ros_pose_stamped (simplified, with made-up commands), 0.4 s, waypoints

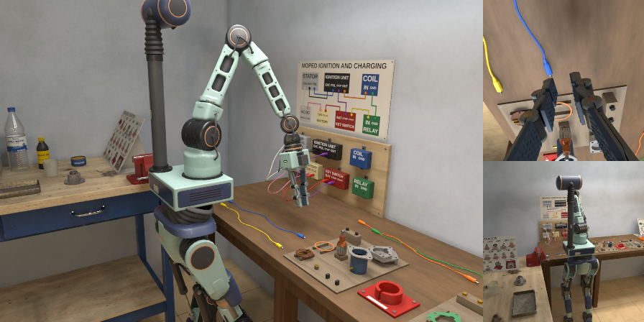R 326 -205 122, 2 -28 -96, 99 11 -1, 21. Base. Camera -521 -1186 599, 50 83 -25, 86 -52 0
pose: {position: {x: 0.3259, y: -0.2048, z: 0.1222}, orientation: {x: 0.661, y: 0.737, z: -0.095, w: 0.102}}
gripper: {position: 0.0214}
base: {forward: 0.0000, left: 0.0000, turn_left: 0.000}

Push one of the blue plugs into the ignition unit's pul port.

pose: {position: {x: 0.2996, y: -0.2354, z: 0.0986}, orientation: {x: 0.675, y: 0.724, z: -0.096, w: 0.104}}
base: {forward: 0.0002, left: 0.0000, turn_left: 0.000}
